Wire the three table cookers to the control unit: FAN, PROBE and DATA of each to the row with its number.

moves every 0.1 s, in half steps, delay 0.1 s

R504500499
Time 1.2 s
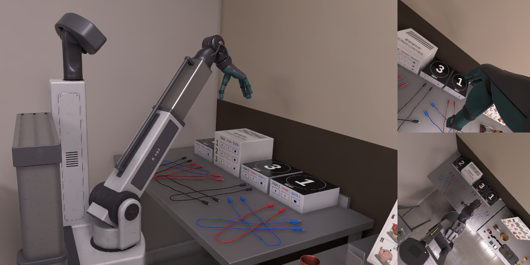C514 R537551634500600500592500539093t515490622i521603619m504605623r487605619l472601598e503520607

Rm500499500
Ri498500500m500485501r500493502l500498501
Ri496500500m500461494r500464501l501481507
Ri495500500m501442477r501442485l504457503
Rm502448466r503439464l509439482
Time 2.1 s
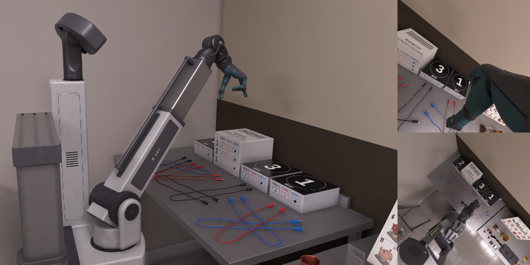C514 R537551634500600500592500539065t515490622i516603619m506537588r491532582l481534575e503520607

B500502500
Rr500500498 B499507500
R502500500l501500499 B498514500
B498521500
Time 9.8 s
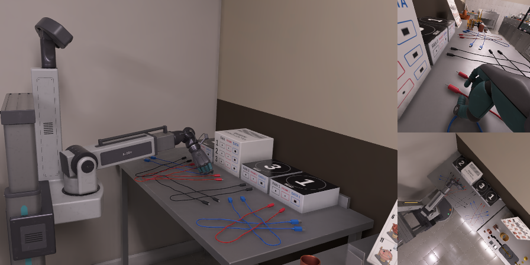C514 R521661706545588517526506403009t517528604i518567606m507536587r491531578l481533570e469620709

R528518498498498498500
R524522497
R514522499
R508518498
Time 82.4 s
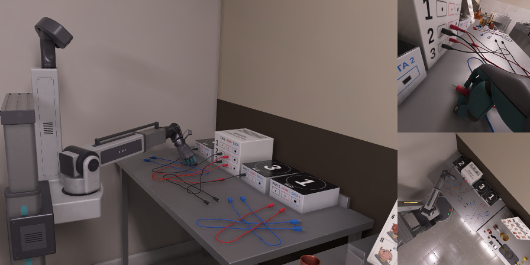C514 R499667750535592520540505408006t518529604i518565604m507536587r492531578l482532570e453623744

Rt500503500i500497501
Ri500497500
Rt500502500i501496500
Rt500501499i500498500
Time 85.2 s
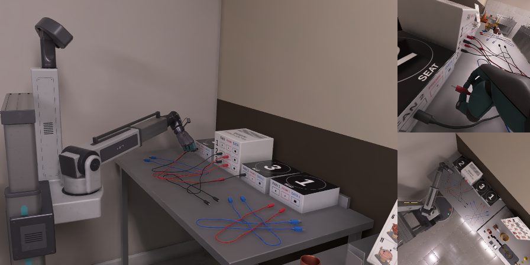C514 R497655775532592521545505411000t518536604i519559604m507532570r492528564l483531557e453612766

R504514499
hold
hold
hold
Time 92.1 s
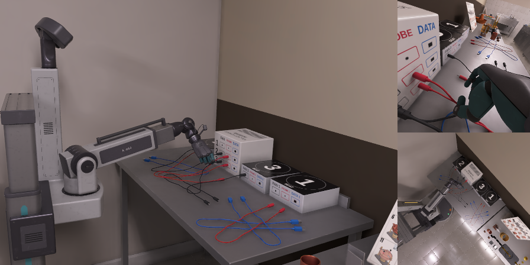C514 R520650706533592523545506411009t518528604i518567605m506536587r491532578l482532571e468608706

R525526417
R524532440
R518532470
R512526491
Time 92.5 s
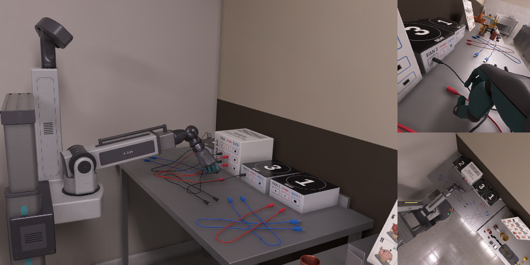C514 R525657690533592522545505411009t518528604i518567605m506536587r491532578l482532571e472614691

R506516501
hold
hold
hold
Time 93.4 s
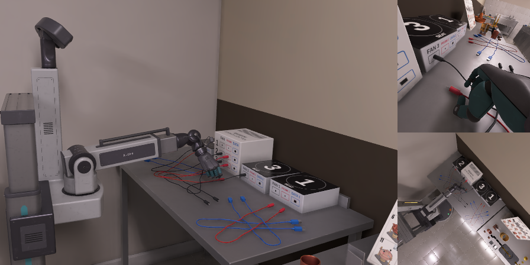C514 R528661690534592522544505411009t518528604i518567605m506536587r491532578l482532571e475618692

R513522503
R509520502
R506516501
R502508502
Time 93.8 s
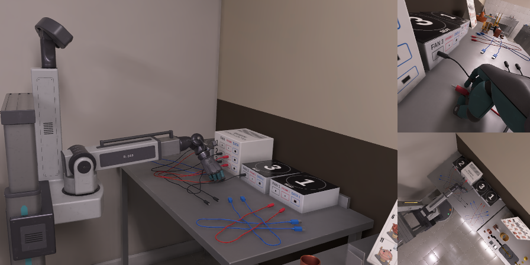C514 R532666692534592522544505410009t518528604i518567605m506536587r491532578l482532571e478622693

hold
R502504502
Rt500502501i500499501
Rt500505500i500496500
hold
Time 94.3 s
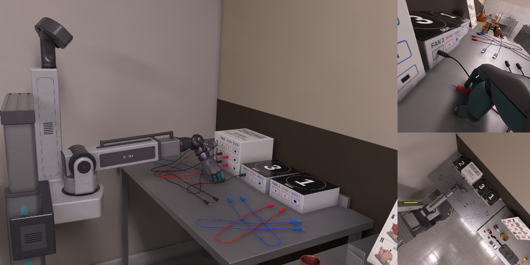C514 R532667692534592521544505410008t518528604i518566604m506536587r491532578l482532571e478623693

Rt500504500i500496500
Ri501496500
Rt500502500i501496500
R500502500502500500500t500502500i500496500
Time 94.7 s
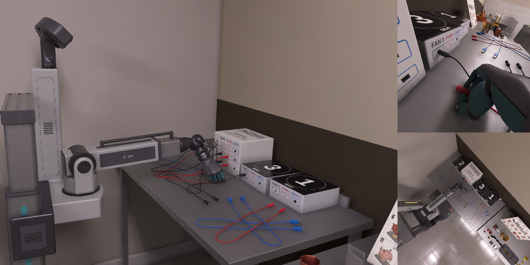C514 R532667692534592522544505410001t518533604i519561604m506536587r491532578l482532571e478623693

Rt500501499i500498499l501500500
R502502500t501508495i502492495m500499497r500499496l501500498
Rt502515491i503486491m500498496l502499496
R502500500t502515492m500498496r500499496
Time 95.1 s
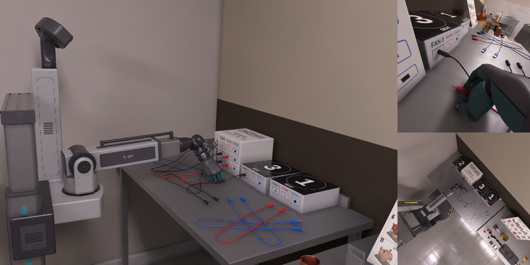C514 R532667692534591522544505411000t518534604i519559603m506536586r491532578l482532570e478623693

R502494500t501510496i501490495m500498496r500499496l502500496
R502486500t500507497i501493497m500498496r500499496l502499496
R500476500m500499496r500499496l501499496
R500468500t500508496i501491495m500499496r500499496l501499496
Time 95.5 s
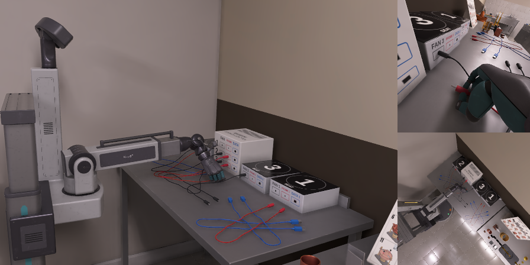C514 R532666692534591522544505411000t518536604i519558604m506533581r491530573l483531564e478622693

R502472500m501499496r500499496l501500497
R502482500m501499496r500499496l501500497
Rm500499496r500499496
R502498498m500499496r500499496l500500498
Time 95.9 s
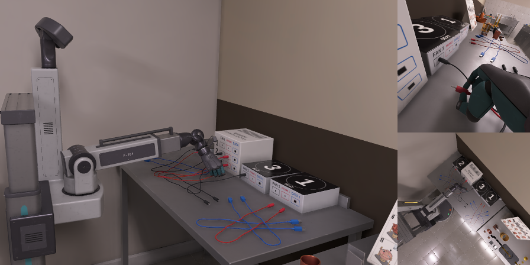C514 R532660692534591522544505411000t517536604i519559604m507532576r492529569l484530560e478617693

hold
R502500500m500500497r500500496l500501499
hold
hold
R507494492m500501498r500501497
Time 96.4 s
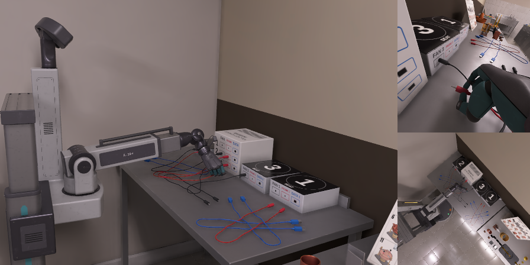C514 R532660692534591522544505411000t517536604i519559604m507532571r492528565l483531557e478617693

R513486485
R525476474500502502500
R537468463498504502500
R552474446498504500500
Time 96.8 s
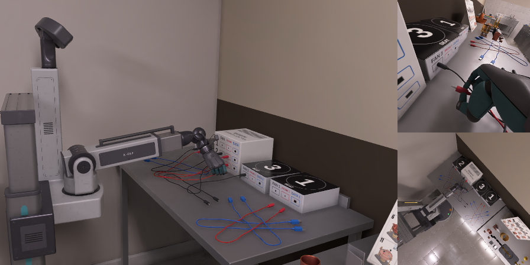C514 R535657689533592522544506410000t517536604i519559604m507532570r492529564l483531556e481614691

R562484436500504500500
R565494433500506502500
R558504438498506500500t502509495i502490494
R546514455498504500500t502511494i503488493
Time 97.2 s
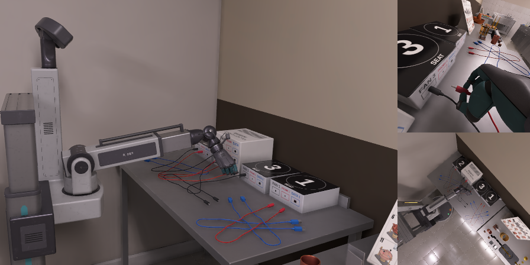C514 R548653676533592521540506409000t517536604i519559604m507532569r492529564l483531556e494610681

R531522473t502513492i503487491
R518524488t502512493i503488492
R510522498t501507496i502492495l501500500
R505512503
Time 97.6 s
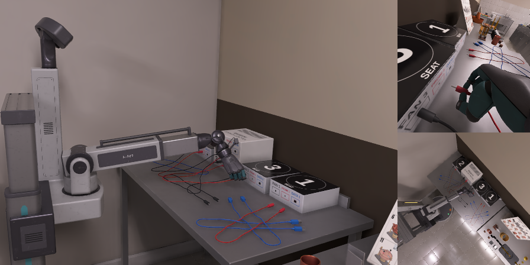C514 R555656669533592520539506408000t517536604i519558604m507532569r492529564l483531556e501614677

hold
Rl500500501
hold
R502500500
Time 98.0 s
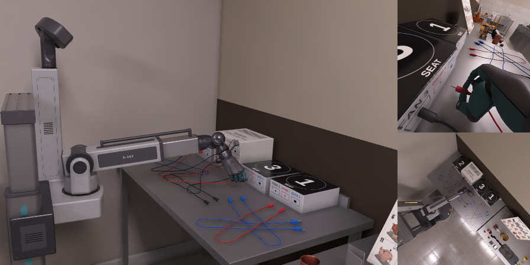C514 R555658669533592519539505408000t517536604i520559604m507532569r492529564l483531556e502615677

R511502504
R521502510502498498500
R523502511501498496500
R521500512501498496500
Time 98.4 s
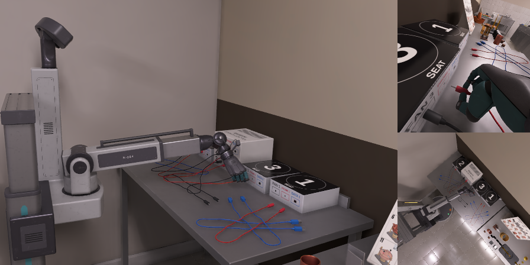C514 R558659671534592520540505408000t517536604i520559604m507532569r492529564l483531556e504615678

R516500509
R511500504
R509500502
R506500501
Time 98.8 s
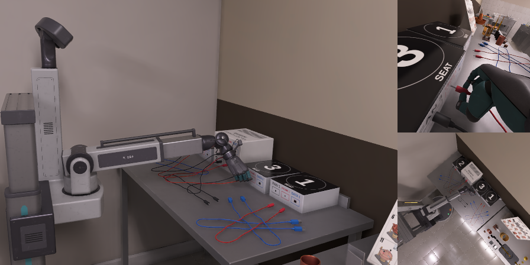C514 R561658673535591521540505409000t517536604i520559604m507532569r492529564l483531556e506616679

R507502503
R507500503
R504500501
Rt501508495i501490494
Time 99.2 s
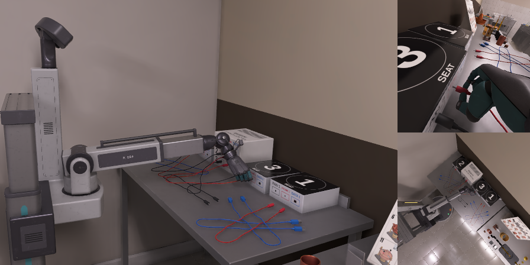C514 R562658673535591521540505409000t517536604i520559604m507532569r492529564l483531556e507616680

Rt502510494i502489493
Rt502509495i502490494
hold
R505500503t501514491i497487491m500500501r500500499l501500501
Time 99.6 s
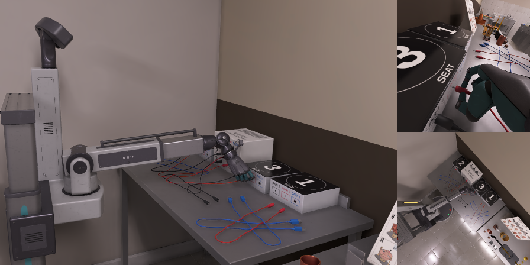C514 R563659673535591521540505409000t518536604i523558604m507532569r492529564l483531556e507616679

R507500505t501513492i499487492
R509500504t502512493i500488493m500501500
R509502504t503514491i501486491m500500499
R509502506t503516489i501484489
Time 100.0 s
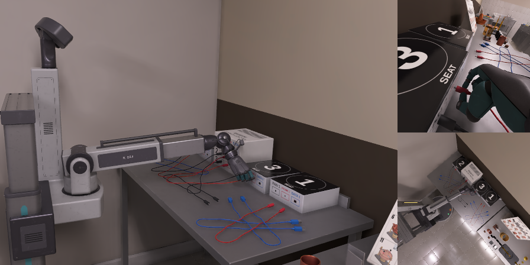C514 R564658673535591521540505409000t517536604i521558604m507533570r492529564l483531556e508616680

R511502506t503518488i502483488
R511502506t504520486i504481487
R511504506t505522484i505480485
R511504506
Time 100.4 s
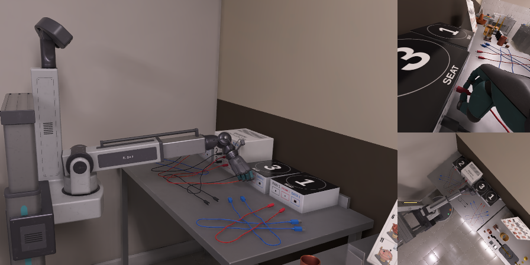C514 R565658674535591521540505409000t516536604i519558603m507532569r492529564l483531556e510616681

R511502506
hold
R509504506
hold
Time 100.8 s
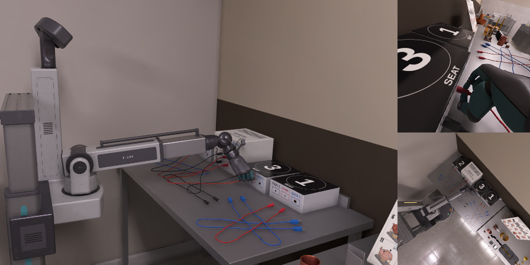C514 R565658674536591521540505408000t515537604i519558603m507532569r492529564l483531556e510616681

R509504506
hold
R505504503
R502502502t505517489i503485490
R502502502t501506496i501495497r500500499
R500502502t499500500i500501500r500500501l499500500
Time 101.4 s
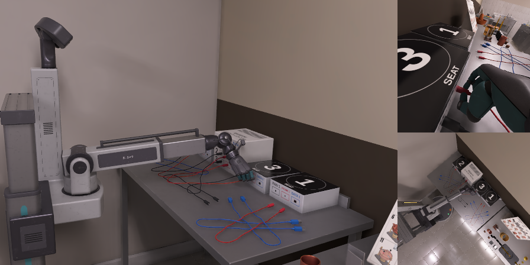C514 R565658674536591521540505409000t516537604i519558603m507532569r492529564l483531556e510616681

Rt499499500r499500500l500500499
R502502500r500500499l501500500
Rt500498500i500499500r500500499l501500500
Rt500496499i499502500
Rt501492500i499506501m500500505r500500503l500500504
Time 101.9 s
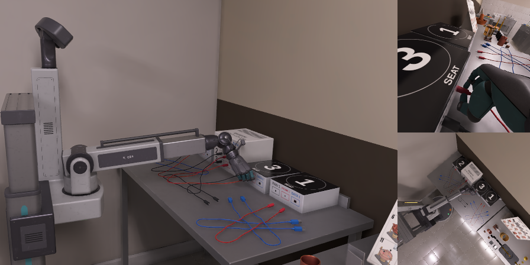C514 R565658674535591521540505409000t515535605i519560604m507532569r492529564l483531556e510616681

Rt502492500i499509502m500501509r500499506l500500505
Rt502496500m500500509r499501509l500501510
Ri500502501m499502510r499501507l500500506
Ri500499500m499503509r499501505l500500506
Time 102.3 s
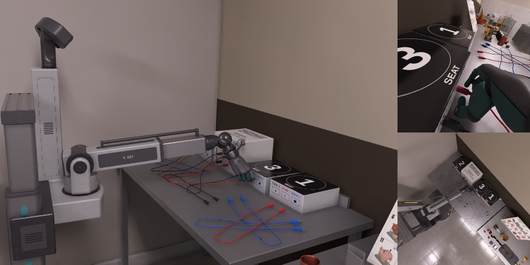C514 R565659674535591521540505409008t517527605i518568605m507533577r492529570l483531561e510616681

Rr500501503l500500505
Rr500501503
R498500498m500501502r500501502
R493492495r500501502l500501502
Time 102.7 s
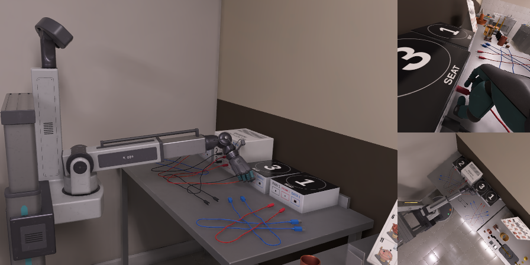C514 R565659674535591521540505409009t517527604i518568605m506535585r492530575l482531567e510616681

R489482494
R479474488500502500500
R472470483500506500500l500501501
R467478478500516500500l500501501
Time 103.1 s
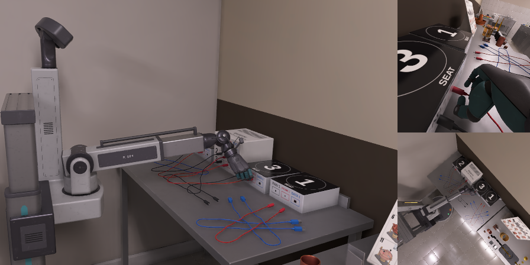C514 R562655673535591520540505408009t517528604i518567605m506536587r492531578l482531569e507613679

R462494475500526502500l500501501
R459500472500534502500
R458502468500536500500
R458502468500536500500
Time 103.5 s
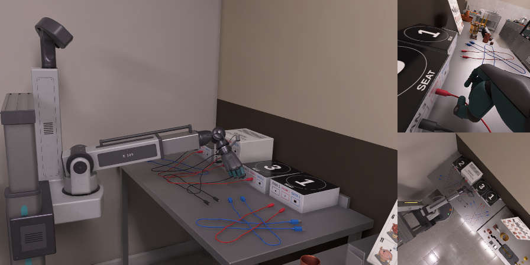C514 R554652667538591514522506403009t517528604i518567605m506536587r492531578l482532570e502610679

R456502468498536502500
R456502468498536502500
R456502468500536502500
R456504468500536502500
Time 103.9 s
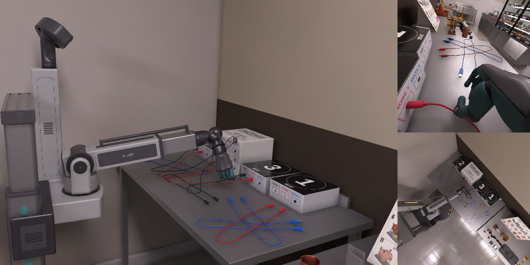C514 R544653659541591503495505400009t517528604i518567605m506536587r492531578l482532570e498611678

R458504468500536500500
R458502468498536500500
R456502466498536502500
R458502466500536502500
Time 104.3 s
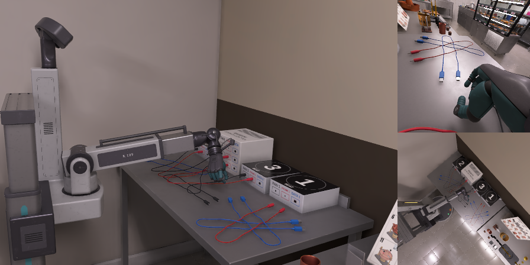C514 R534653652540591492469506405009t517528604i518567605m506536587r492531578l482532570e496611676

R458502468500536502500
R459502470500536502500
R461504470500534502500
R471514471500528502500
